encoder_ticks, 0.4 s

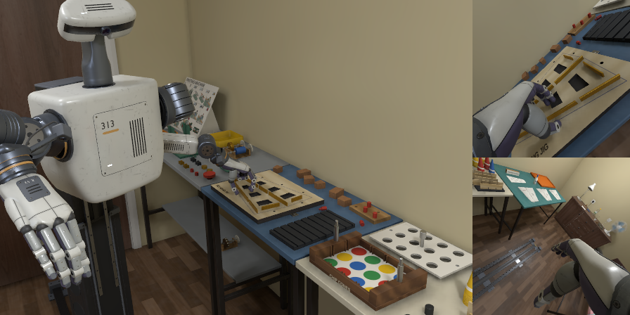R joints 35 80 -6 126 -103 89 -143, 444 -368 369, 0 0 -100, 100 0 0, 96, tips 15 -12 123, 21 106 124, 4 106 125, -13 107 122, -28 104 102. L joints -66 -5 59 124 43 -37 13, 28 559 43, 6 8 -100, -52 -85 -10, 40, tips 15 -22 124, 24 -77 125, 6 -77 125, -10 -40 66, -21 -39 60. Torso joints 728. Base. Camera 1075 -665 751, -62 71 -34, 76 65 -5
2447,2960,1976,3486,878,3063,419,96,15,-12,123,21,106,124,4,106,125,-13,107,122,-28,104,102,1292,1995,2717,3457,2538,1630,2195,40,15,-22,124,24,-77,125,6,-77,125,-10,-40,66,-21,-39,60,728,0,0,2048

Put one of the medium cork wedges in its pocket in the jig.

2454,2955,1971,3486,875,3068,419,96,15,-12,123,21,106,124,4,106,125,-13,107,122,-28,104,102,1444,2093,2830,3435,2415,1386,2417,44,15,-18,124,24,-77,125,6,-78,125,-10,-40,66,-21,-39,59,727,0,0,2048
